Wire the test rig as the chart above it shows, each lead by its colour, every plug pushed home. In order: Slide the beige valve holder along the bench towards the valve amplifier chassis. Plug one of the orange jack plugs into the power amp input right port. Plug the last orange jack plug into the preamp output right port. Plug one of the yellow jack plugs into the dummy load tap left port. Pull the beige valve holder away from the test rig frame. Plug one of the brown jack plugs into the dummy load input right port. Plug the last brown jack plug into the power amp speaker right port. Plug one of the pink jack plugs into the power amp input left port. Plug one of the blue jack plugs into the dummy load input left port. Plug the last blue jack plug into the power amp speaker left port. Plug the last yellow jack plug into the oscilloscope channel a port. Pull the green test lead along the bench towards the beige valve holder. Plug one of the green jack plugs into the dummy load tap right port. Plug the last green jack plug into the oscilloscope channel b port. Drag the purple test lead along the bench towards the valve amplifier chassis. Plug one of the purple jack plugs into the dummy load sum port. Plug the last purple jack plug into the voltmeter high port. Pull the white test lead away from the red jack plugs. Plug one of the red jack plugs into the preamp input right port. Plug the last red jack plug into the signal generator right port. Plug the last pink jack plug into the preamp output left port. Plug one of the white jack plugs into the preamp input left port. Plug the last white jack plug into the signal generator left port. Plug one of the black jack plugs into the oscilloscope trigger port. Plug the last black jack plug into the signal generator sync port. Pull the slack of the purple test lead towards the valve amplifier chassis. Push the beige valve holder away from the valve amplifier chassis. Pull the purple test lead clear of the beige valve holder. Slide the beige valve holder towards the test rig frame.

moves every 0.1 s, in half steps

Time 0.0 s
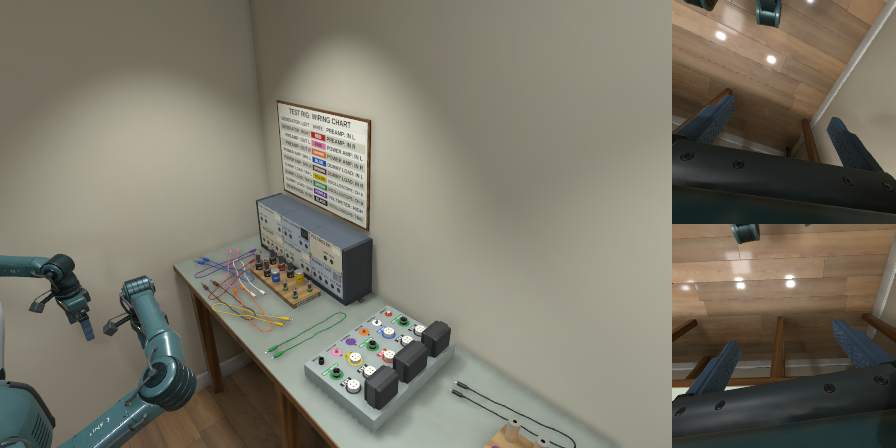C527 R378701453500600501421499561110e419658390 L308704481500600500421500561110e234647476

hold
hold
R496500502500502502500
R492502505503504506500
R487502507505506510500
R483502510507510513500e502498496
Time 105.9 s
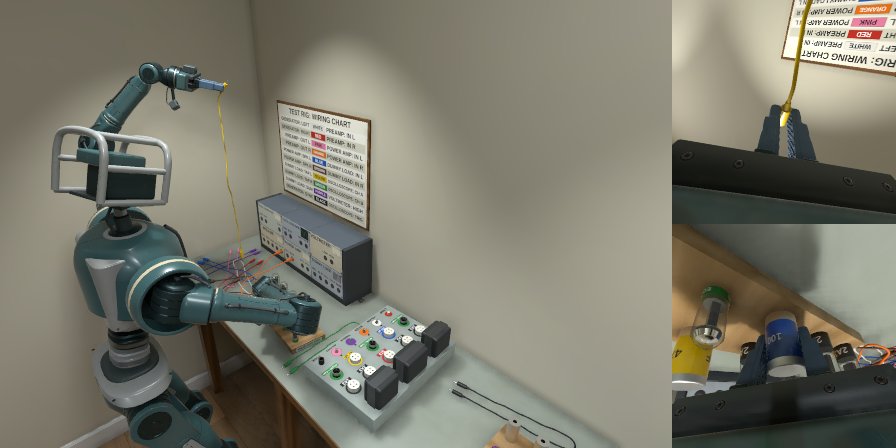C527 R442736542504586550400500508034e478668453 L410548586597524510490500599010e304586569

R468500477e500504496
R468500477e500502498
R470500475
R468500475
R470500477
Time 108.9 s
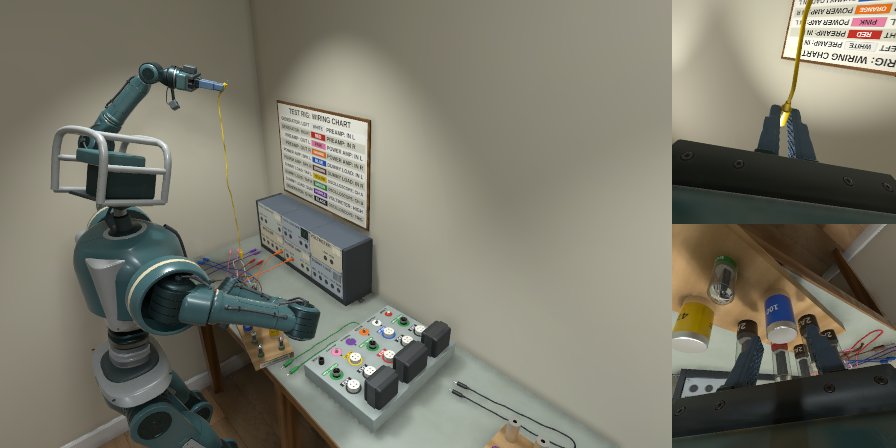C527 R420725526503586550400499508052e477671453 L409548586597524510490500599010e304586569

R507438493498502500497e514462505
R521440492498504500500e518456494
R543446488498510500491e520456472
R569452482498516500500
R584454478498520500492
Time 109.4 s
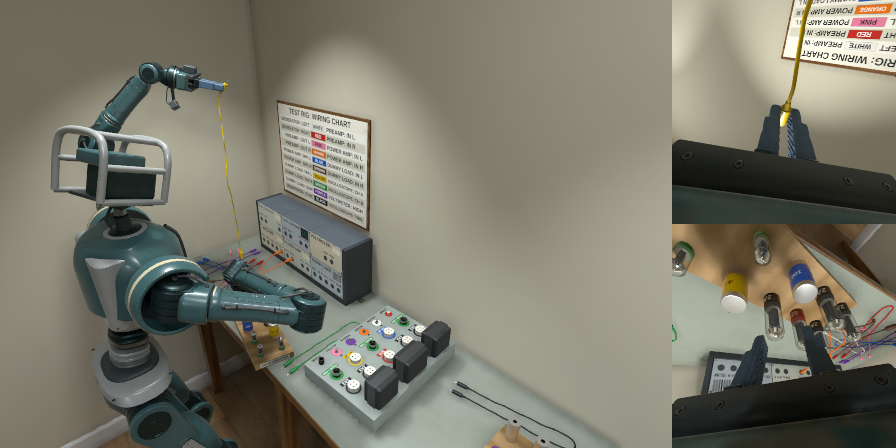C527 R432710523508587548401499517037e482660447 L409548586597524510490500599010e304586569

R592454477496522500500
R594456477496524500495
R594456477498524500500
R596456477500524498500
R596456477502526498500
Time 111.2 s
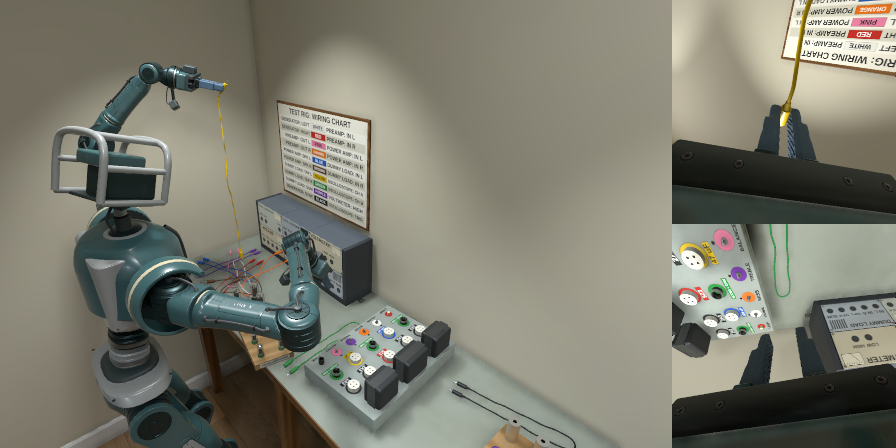C527 R489683509532587539423500563028e482642414 L409548586597524510490500599010e304587569

hold
R498500500 B500500497
B500500489
B500500477
B500500465
B500500454
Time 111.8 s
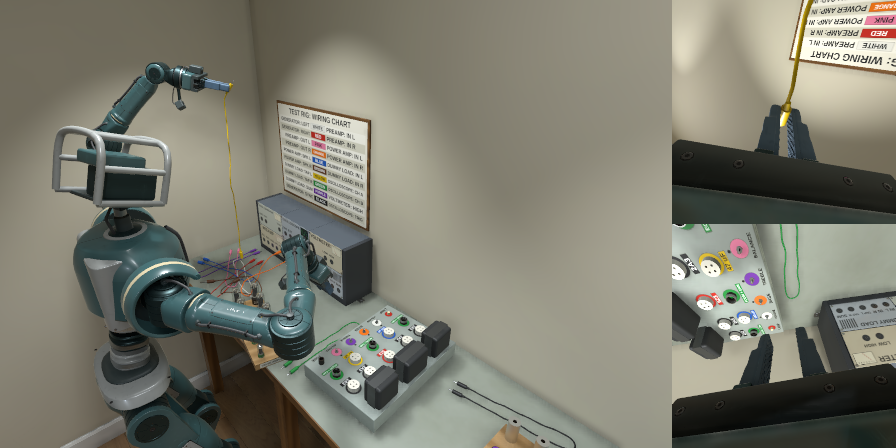C527 R491683501534587536427500568028e478642406 L417548583597524504496500600010e311587572

B500500444
B500500436
B500500431
B500500428
B500500425
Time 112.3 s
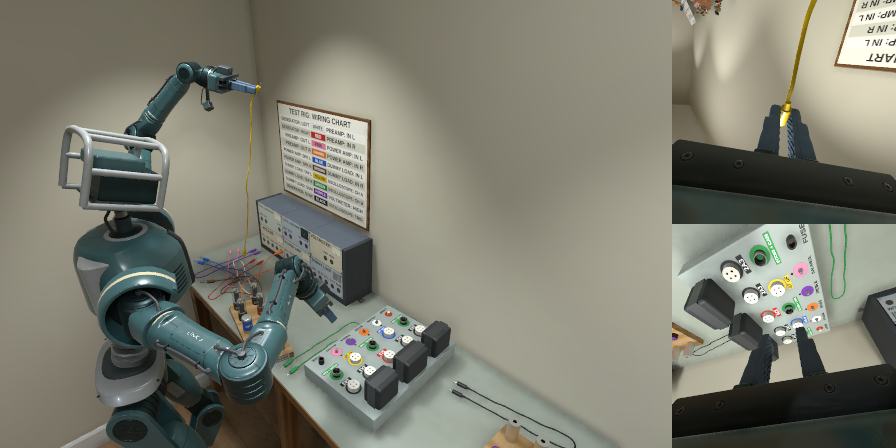C527 R495683468542587527446500584028e458642379 L443548566595524480521500598010e337587581

B500500424
B500500427
B500500432
B500500438
B500500445
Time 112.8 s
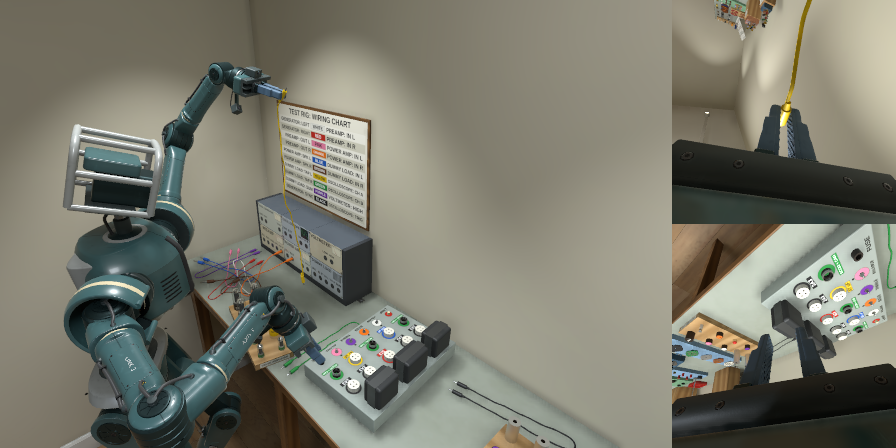C527 R489683432548587515471500596028e430642356 L465548540586524455546500589010e368586584

B500500455
B500500465
B500500477
B500500489
hold
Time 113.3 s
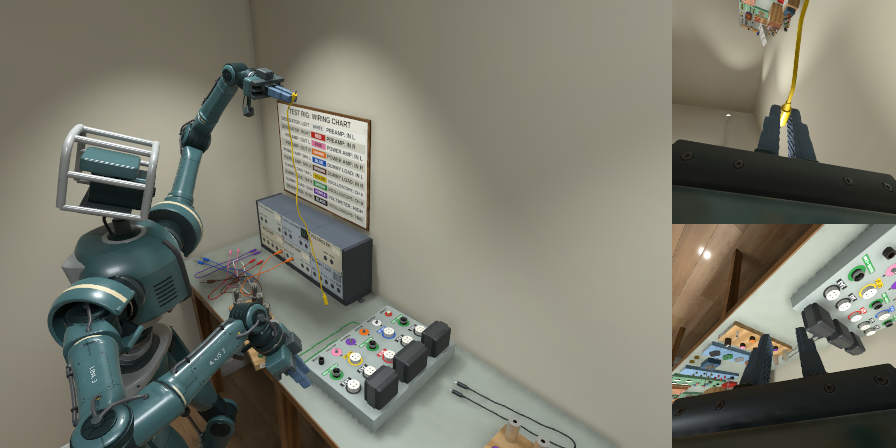C527 R483683417549587509482500598028e416642349 L473548527580524445556500583010e381587582

hold
B500500500
hold
hold
hold
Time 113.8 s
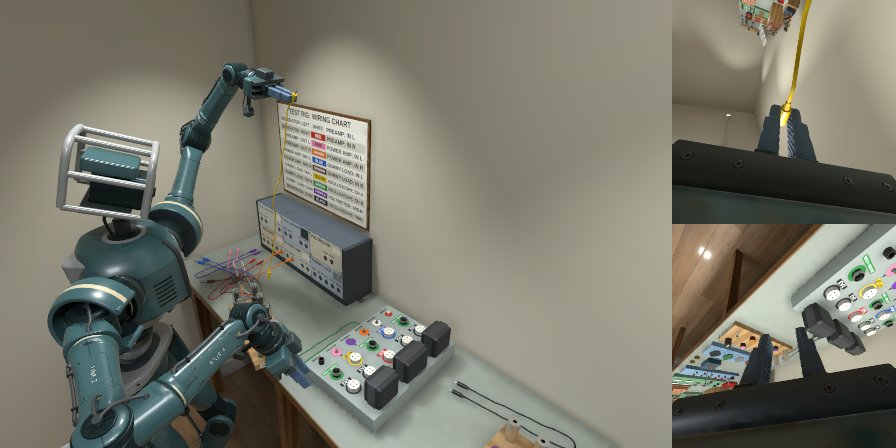C527 R483683417549587509482500598028e416642349 L473548527580524445556500583010e381587582

hold
hold
hold
hold
hold
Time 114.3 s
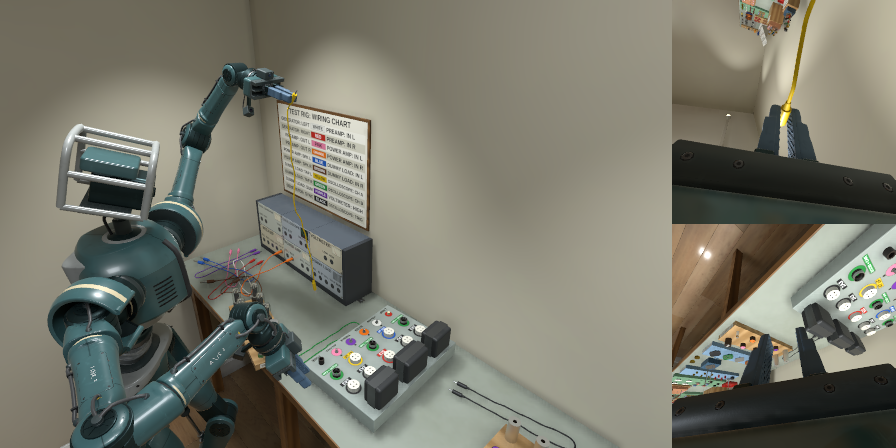C527 R483683417549587509482500598028e416642349 L473548527580524445556500583010e381587582

hold
hold
hold
hold
hold
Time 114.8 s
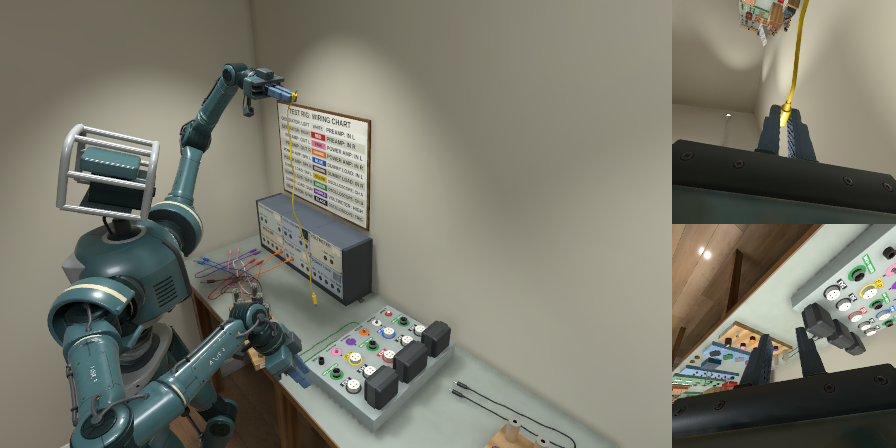C527 R483683417549587509482500598028e416642349 L473548527580524445556500583010e381587582

hold
hold
hold
hold
hold
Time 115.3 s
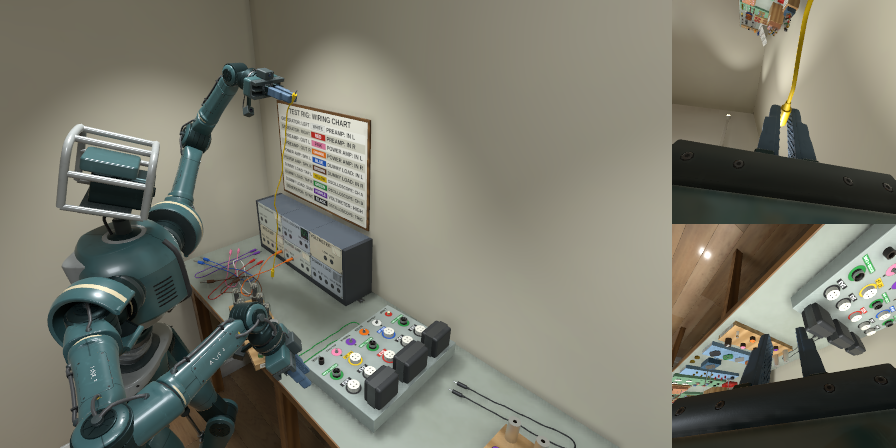C527 R483683417549587509482500598028e416642349 L473548527580524445556500583010e381587582

hold
hold
hold
hold
hold
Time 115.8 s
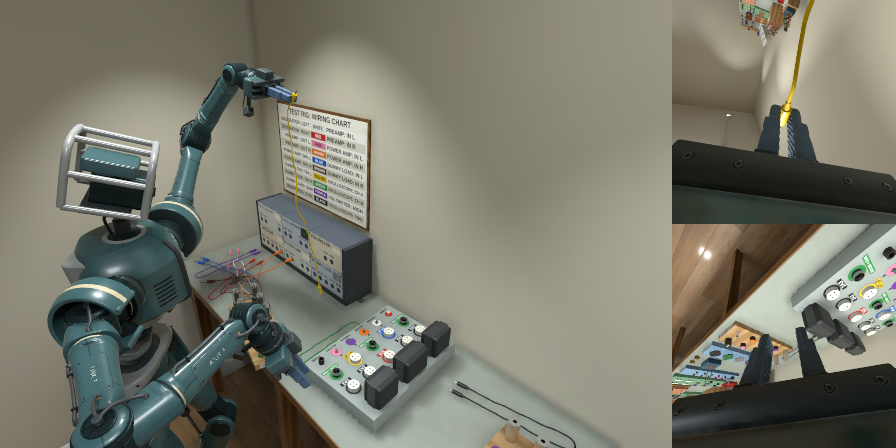C527 R483683417549587509482500598028e416642349 L473548527580524445556500583010e381587582

hold
hold
hold
hold
hold
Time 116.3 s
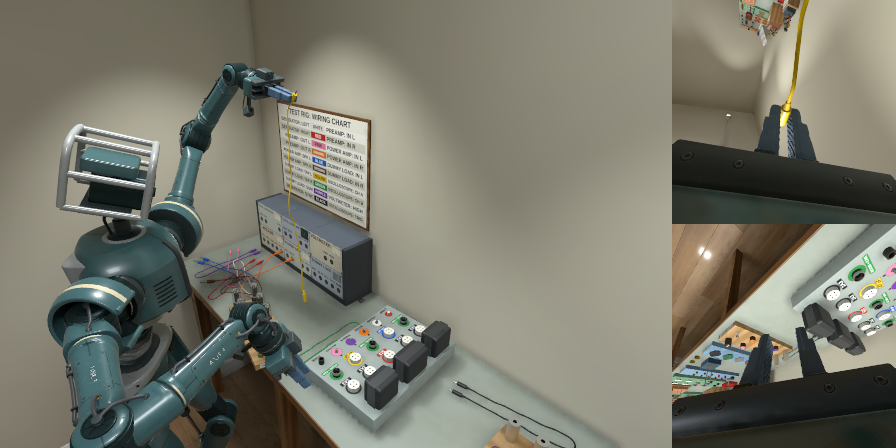C527 R483683417549587509482500598028e416642349 L473548527580524445556500583010e381587582

hold
hold
hold
hold
hold
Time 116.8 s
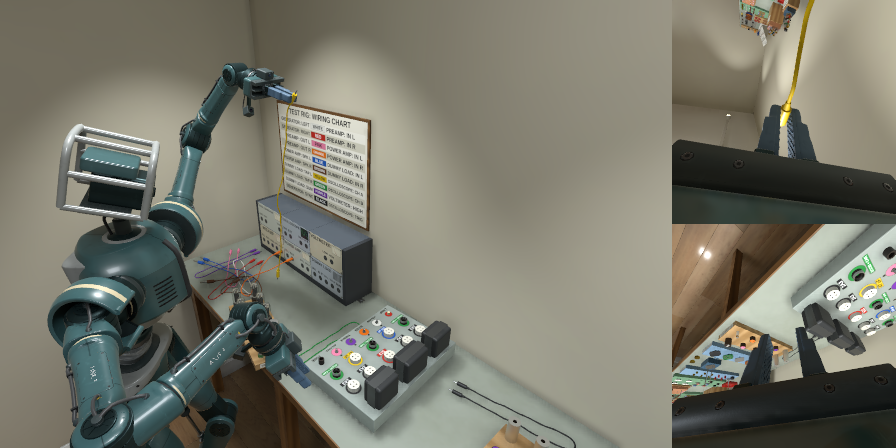C527 R483683417549587509482500598028e416642349 L473548527580524445556500583010e381587582

hold
hold
hold
hold
hold
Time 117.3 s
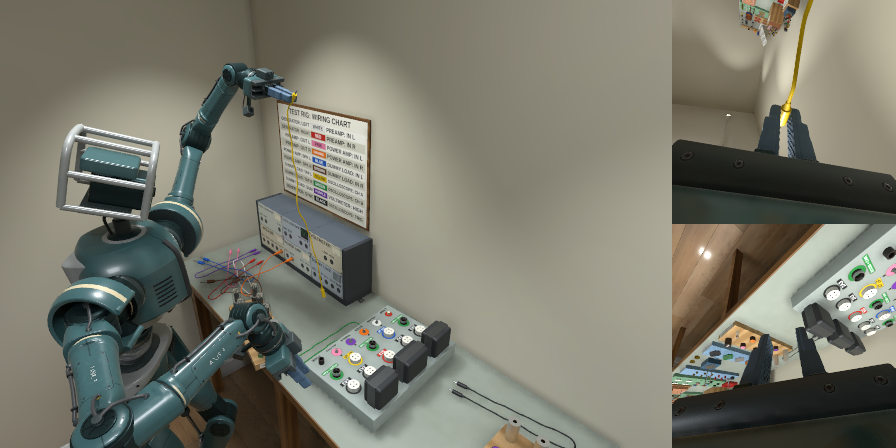C527 R483683417549587509482500598028e416642349 L473548527580524445556500583010e381587582

hold
hold
hold
hold
hold
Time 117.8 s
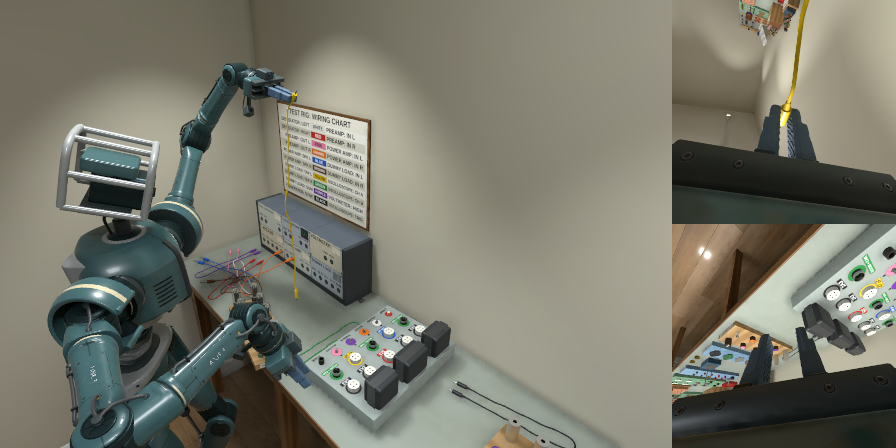C527 R483683417549587509482500598028e416642349 L473548527580524445556500583010e381587582

hold
hold
hold
hold
hold
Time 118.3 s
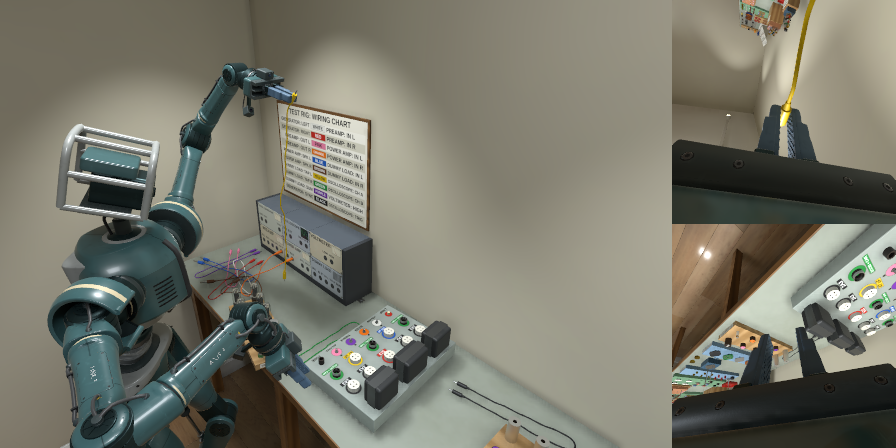C527 R483683417549587509482500598028e416642349 L473548527580524445556500583010e381587582

hold
hold
hold
hold
hold
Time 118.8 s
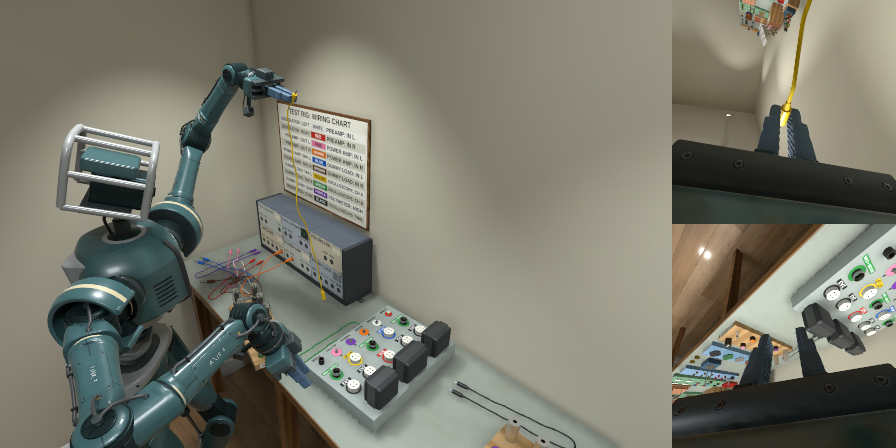C527 R483683417549587509482500598028e416642349 L473548527580524445556500583010e381587582

hold
hold
hold
hold
hold
